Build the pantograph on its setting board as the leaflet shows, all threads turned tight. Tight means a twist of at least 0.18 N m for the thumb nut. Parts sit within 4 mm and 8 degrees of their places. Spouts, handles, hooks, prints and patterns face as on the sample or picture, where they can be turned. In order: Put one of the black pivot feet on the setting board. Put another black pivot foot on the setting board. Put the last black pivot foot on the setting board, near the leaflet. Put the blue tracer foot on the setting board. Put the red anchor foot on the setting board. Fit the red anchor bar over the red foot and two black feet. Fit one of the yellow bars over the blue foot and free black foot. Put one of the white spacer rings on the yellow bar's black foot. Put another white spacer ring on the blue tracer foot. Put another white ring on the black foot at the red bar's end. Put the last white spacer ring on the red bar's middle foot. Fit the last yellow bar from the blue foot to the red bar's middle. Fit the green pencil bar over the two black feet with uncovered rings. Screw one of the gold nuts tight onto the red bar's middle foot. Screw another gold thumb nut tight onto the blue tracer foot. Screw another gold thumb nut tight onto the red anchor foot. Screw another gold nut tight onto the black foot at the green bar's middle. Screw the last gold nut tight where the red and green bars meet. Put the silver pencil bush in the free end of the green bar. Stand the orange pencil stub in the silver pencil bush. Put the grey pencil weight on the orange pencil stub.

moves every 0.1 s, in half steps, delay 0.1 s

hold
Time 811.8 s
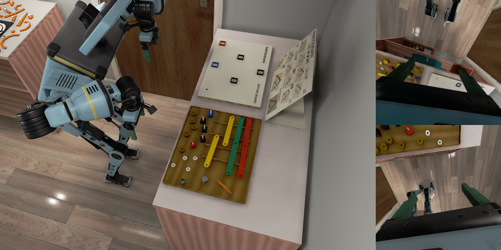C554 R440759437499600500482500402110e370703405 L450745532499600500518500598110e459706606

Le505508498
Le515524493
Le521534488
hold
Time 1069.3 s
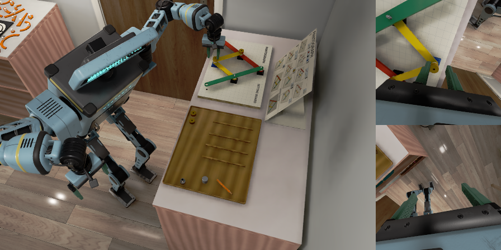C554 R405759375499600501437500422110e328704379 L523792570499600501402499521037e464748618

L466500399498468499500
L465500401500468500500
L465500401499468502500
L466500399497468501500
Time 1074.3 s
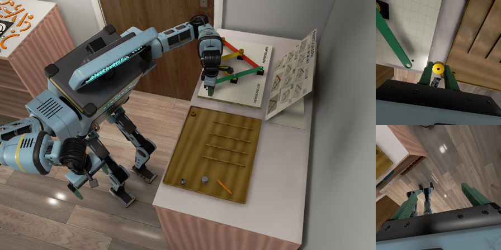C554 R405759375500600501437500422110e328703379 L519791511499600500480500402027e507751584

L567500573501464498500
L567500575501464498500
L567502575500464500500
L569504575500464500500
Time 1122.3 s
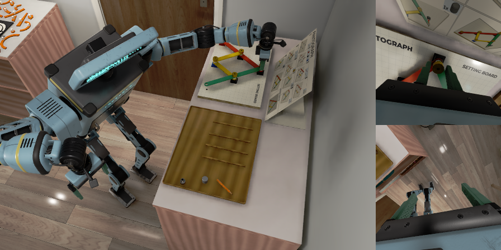C554 R405759375499600501437500422110e328703379 L587799559499600500491500400036e513759573

L500500500500396500500
L500500500500396500500
L500500500500396500500
L500500500500396500500e499498502
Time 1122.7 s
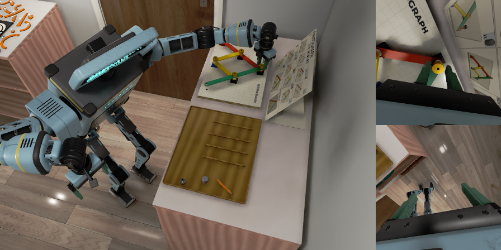C554 R405759375499600501437500422110e328703379 L587799559499600500564501423036e513759572

L500500500500396500500
L500500500500394500500
L500500500500394500500
L500500500500402500488
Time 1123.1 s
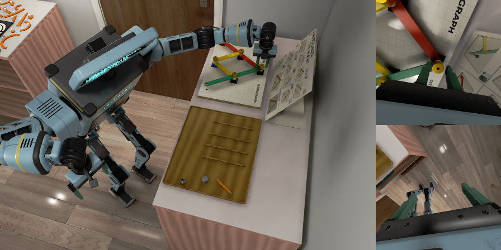C554 R405759375499600501437500422110e328703379 L587799559499600500600501492036e513760572

L500500500500428500500
L500500500500468500500
L500500500500528500500
L501500498500580500500
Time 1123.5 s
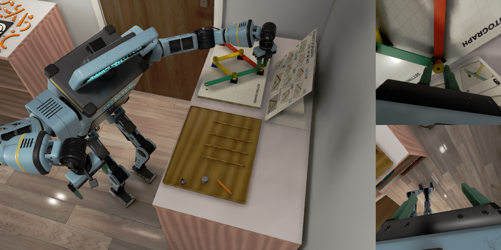C554 R405759375499600501437500422110e328703379 L587799559499600501591500542027e513760572

L501500498500604500496
L500500500500606500500
L500500500500608500500
L500500500500608500500
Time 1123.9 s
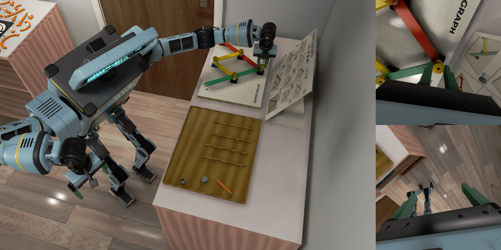C554 R405759375499600501437500422110e328703379 L587799559499600501597501475027e513759572

L500500500500606500500
L500500500500606500500
L500500500500606500500
L501500498500608500500
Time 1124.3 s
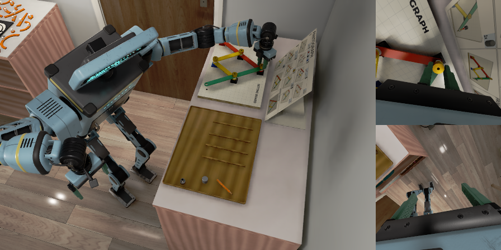C554 R405759375499600501437500422110e328703379 L587799559499600500549501413027e513759573

L501500498500606500500
L500500500500606500500
L500500500500606500500
L500500500500608500500
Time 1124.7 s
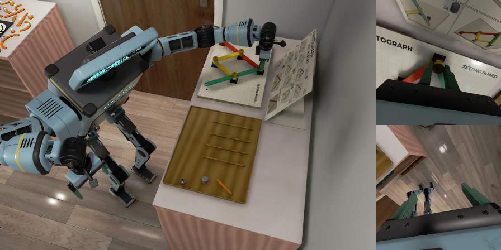C554 R405759375499600501437500422110e328703379 L587799559499600500472500404027e513758573

L501500498500606500500
L501500498500606500500
L501500498500608500500
L500500500498606499500
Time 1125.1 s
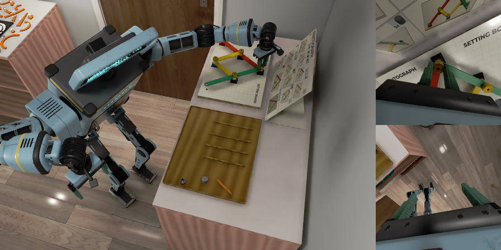C554 R405759375499600501437500422110e328703379 L587799559499600501411499454027e513757573

L500500500498606499500
L501500498500608500500
L501500498500608500500
L501500498498606499500
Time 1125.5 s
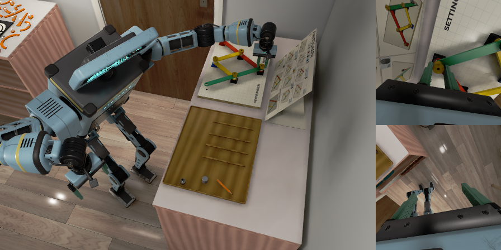C554 R405759375499600501437500422110e328703379 L587799559499600501405499532027e512757573

L501500498498606499500
L501500498500608500500
L501500498500608500500
L501500498498600499500
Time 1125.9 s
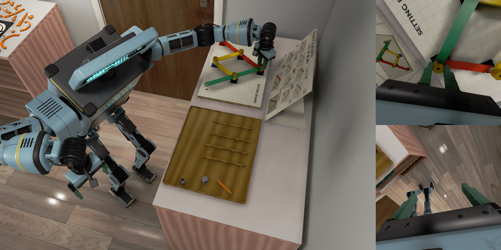C554 R405759375499600501437500422110e328703379 L587799559499600501457499590027e512756574

L501500498498564499500
hold
hold
hold
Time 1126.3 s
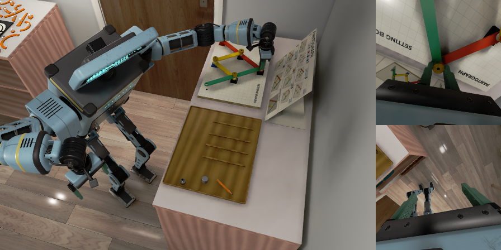C554 R405759375499600501437500422110e328703379 L587799559499600501504499600027e512756574

L501500498498496499510
L501500498498486499509
L500502500500450500500
L499500502500414500500
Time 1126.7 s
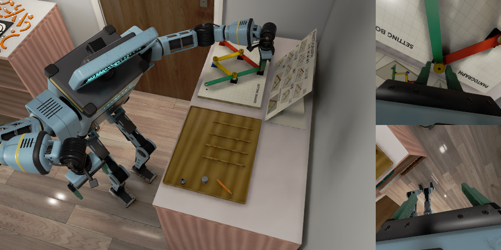C554 R405759375499600501437500422110e328703379 L587799559499600500495500600036e512756574

L499500502500398500500
L499500502500396500500
L500500500500396500500
L500500500500396500500
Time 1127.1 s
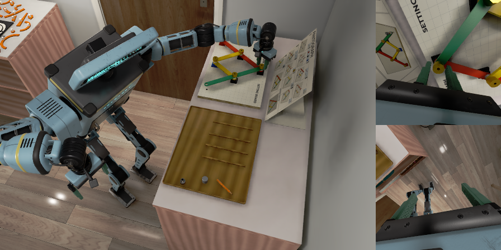C554 R405759375499600501437500422110e328703379 L587799559499600501428499569036e512757574

L500500500498396499500
L500500500498396499500
L500500500500394500500
L501500498500394500500
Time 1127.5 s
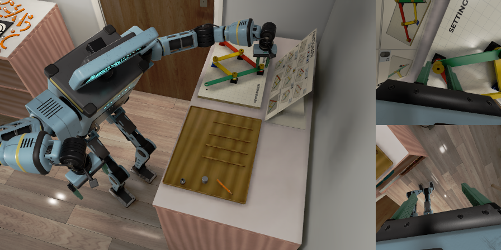C554 R405759375499600501437500422110e328703379 L587799559499600500400499498036e512757574

L501500498500396500500
L500500500500396500500
L499500502500396500500
L500500500500396500500
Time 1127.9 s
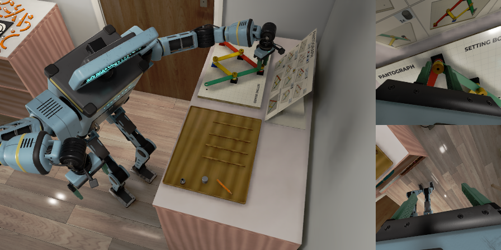C554 R405759375499600501437500422110e328703379 L587799559499600500431500428036e512758573

L500500500500394500500
L500500500500396500500
L500500500500396500500
L500502500500396500500
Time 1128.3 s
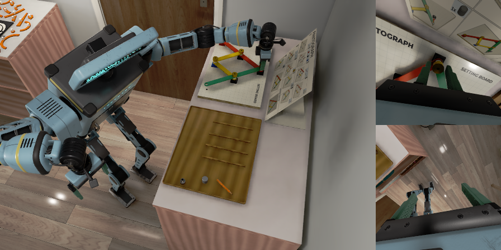C554 R405759375499600501437500422110e328703379 L587799559499600500502500400036e513759573

L500500500500394500500
L500500500500396500500
L500500500500396500500
L500500500500396500500
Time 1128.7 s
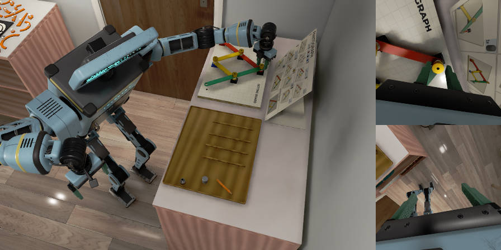C554 R405759375499600501437500422110e328703379 L587799559499600500572501431036e513759572

L500500500500394500500
L500500500500394500500
L500500500500396500500
L500500500500402500488
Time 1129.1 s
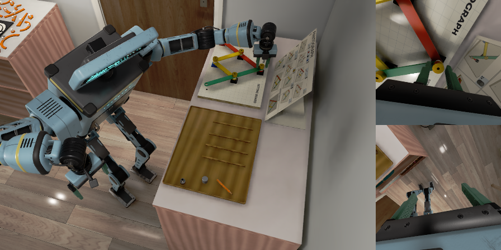C554 R405759375499600501437500422110e328703379 L587799559499600501600501503036e513760572

L500500500500430500500
L500500500500468500500
L500500500500528500500
L500500500500580500500
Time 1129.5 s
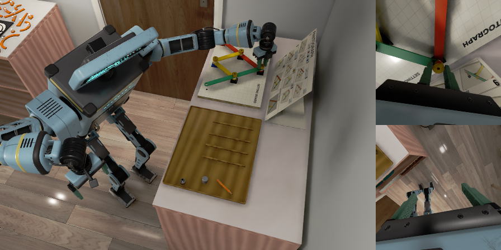C554 R405759375499600501437500422110e328703379 L587799559499600501591501541027e513761571

L500500500500604500496
L500500500500608500500
L500500500500608500500
L500500500500608500500
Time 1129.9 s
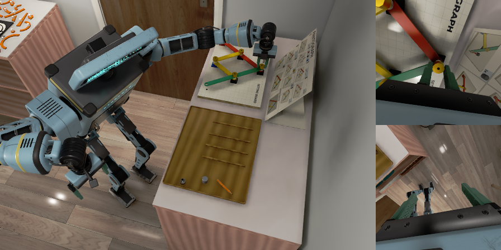C554 R405759375499600501437500422110e328703379 L587799559499600500594501467027e513760572

L502500501500608500500
L502500501500608500500
L502500501500606500500
L502500501498606499500
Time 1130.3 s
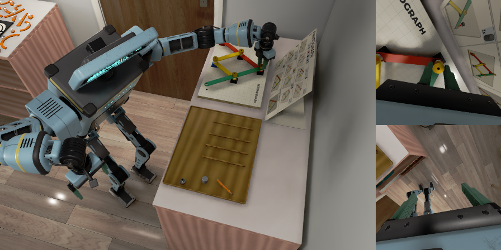C554 R405759375499600501437500422110e328703379 L586799559499600500540501409027e513759572

L501500498498608499500
L501500498501606498500
L503500499501606498500
L503500499498606499500
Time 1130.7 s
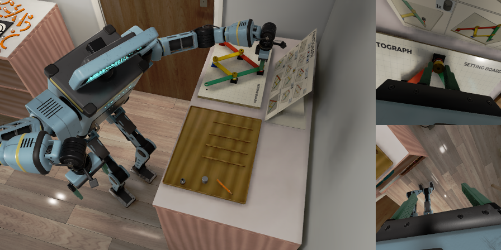C554 R405759375499600501437500422110e328703379 L586799559499600501463500407027e513758573

L503500499498608499500
L501500498500608500500
L501500498500608500500
L501500498498608499500
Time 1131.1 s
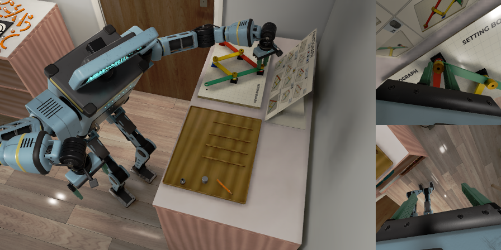C554 R405759375499600501437500422110e328703379 L587799559499600501407499463027e513758573

L501500498498608499500
L501500498500608500500
L501500498500606500500
L501500498498606499500
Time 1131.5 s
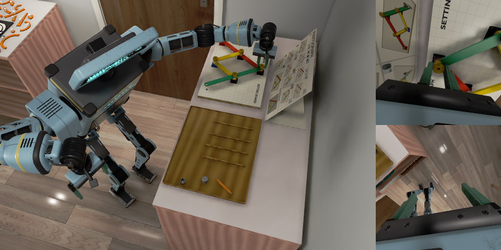C554 R405759375499600501437500422110e328703379 L587799559499600501409499542027e513757573

L501500498498608499500
L501500498500610500500
L501500498500606500500
L501500498500600500500
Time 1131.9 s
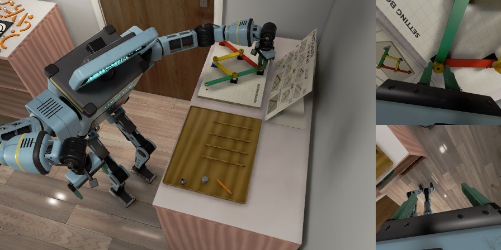C554 R405759375499600501437500422110e328703379 L587799559499600501467499595027e512757574

L501500498498564499500
hold
hold
L501500498500500500500
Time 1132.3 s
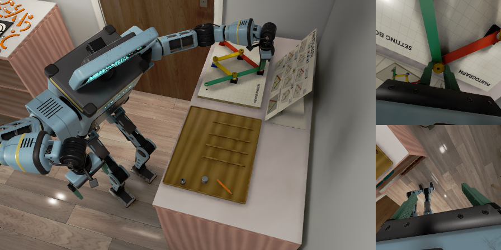C554 R405759375499600501437500422110e328703379 L587799559499600500505500600027e512756574

hold
L500500500498498499510
L500500500498496499508
L500500500500484500500
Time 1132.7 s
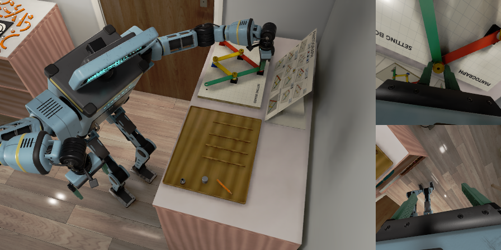C554 R405759375499600501437500422110e328703379 L587799559499600500505500600035e512756574

L500500500500448500500
L500500500500410500500
L500500500500392500500
L500502500500388500500
